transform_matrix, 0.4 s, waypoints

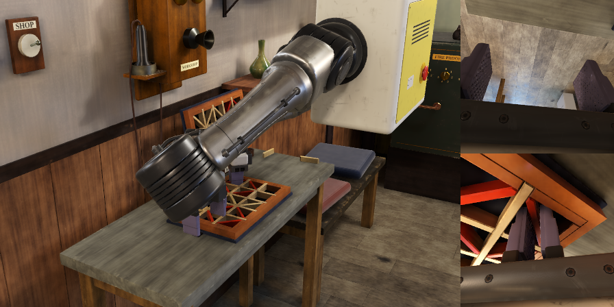R 441 -133 28, 0 0 -100, 71 -70 0, 11. L 260 300 139, 0 -1 -100, 1 -100 1, 94. Camera -315 1119 668, 49 -80 -35, -85 -53 -1
right matrix: 0.702 0.712 0.001 0.441 0.712 -0.702 -0.001 -0.133 0.000 0.001 -1.000 0.028; gripper: 0.011
left matrix: 1.000 0.007 -0.005 0.260 0.006 -1.000 -0.010 0.300 -0.005 0.010 -1.000 0.139; gripper: 0.094

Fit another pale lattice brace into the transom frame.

right matrix: 0.703 0.711 0.000 0.441 0.711 -0.703 -0.002 -0.134 -0.001 0.001 -1.000 0.047; gripper: 0.022
left matrix: 1.000 0.006 0.004 0.260 0.006 -1.000 -0.006 0.299 0.004 0.006 -1.000 0.139
